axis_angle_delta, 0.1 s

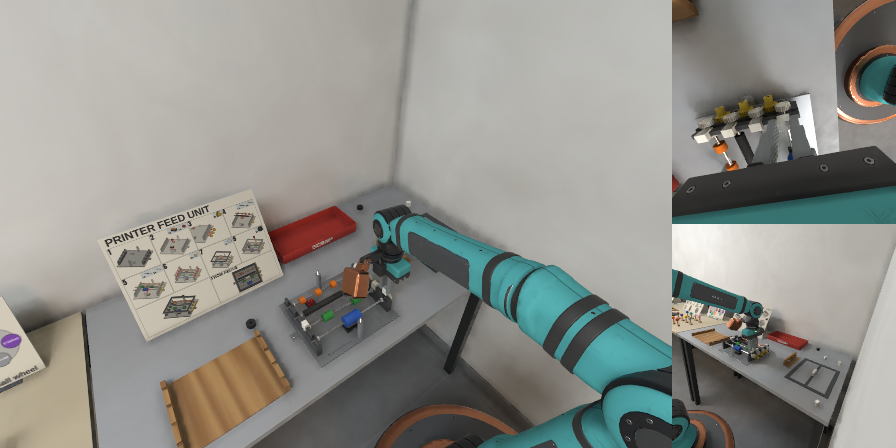R 431 -189 89, 0 0 -100, -96 27 0, 17. Camera 143 375 793, 51 -61 -61, -78 -63 -1

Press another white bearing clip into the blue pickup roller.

position: 0.0 0.2 -0.4; gripper: 0.0
